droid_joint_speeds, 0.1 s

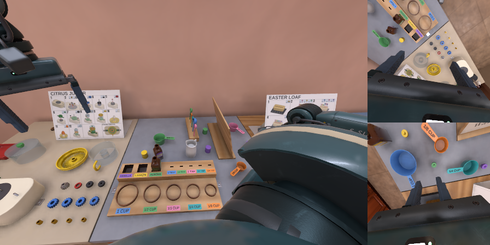R joints 80 143 -96 131 -92 76 -64, 99 -511 156, -1 -1 -100, 80 -60 0, 34. L joints 120 12 -98 72 -61 98 -120, 480 27 396, 0 0 -100, 0 100 0, 110. Torso joints 485. Base. Head -40 38. Camera 96 -55 566, 61 -50 -61, -64 -77 0

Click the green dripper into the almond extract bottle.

[0.00, -0.13, -0.22, -0.09, -0.15, -0.17, 0.05, 0.69, 0.00, -0.01, 0.00, -0.01, 0.00, 0.00, 0.00, 0.00, -0.001, 0.000, 0.000, 0.00, 0.00, 0.00]
